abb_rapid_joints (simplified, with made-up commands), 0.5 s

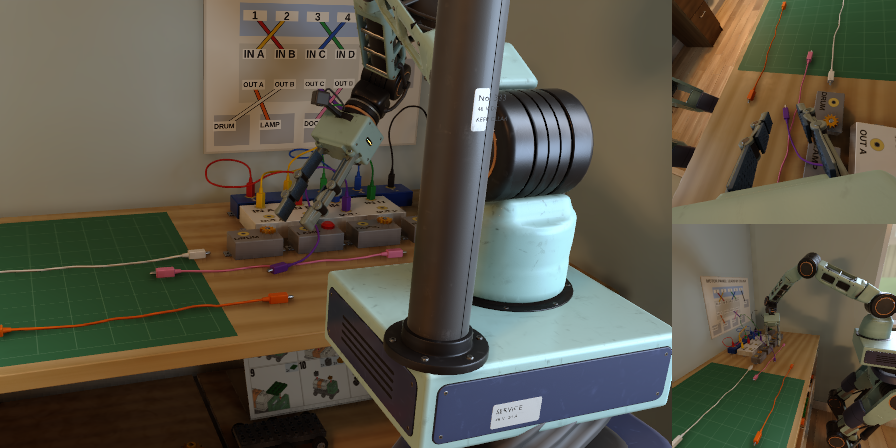R joints -4 58 -29 78 53 91 26, 527 42 93, -30 63 -72, 91 42 -1, 46. Torso joints 351. Base. Camera -597 453 501, 87 -37 -34, -37 -93 6
MoveAbsJ [-4.3,58.4,-28.5,77.8,53.2,90.7,25.5], v10, fine, tool0;
g_MoveTo 46.1;
Set_torso [351.0];
Set_base [0.0,0.0,0.0];

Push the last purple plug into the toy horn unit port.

MoveAbsJ [-2.3,60.6,-26.6,79.4,56.4,89.1,24.5], v50, fine, tool0;
Set_base [0.1,0.0,0.0];
